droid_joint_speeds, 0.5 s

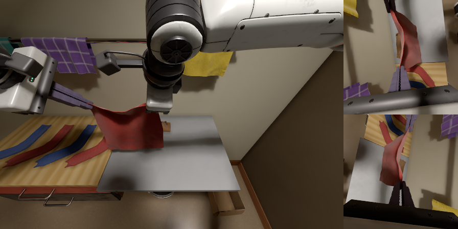R joints 118 15 -91 110 84 -75 4, 452 63 1075, 52 25 -81, 84 1 54, 7. L joints 83 71 -50 128 86 -93 -37, 449 275 1075, 54 -13 -83, -84 -1 -54, 2. Torso joints 323. Base. Head 0 42. Camera 154 0 1299, 74 0 -67, 0 -100 0

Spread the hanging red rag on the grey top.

[0.00, 0.00, 0.00, 0.00, 0.00, 0.00, 0.00, 0.95, 0.00, 0.00, 0.00, 0.00, 0.00, 0.00, 0.00, 0.98, 0.000, 0.000, 0.000, 0.000, 0.00, 0.00]
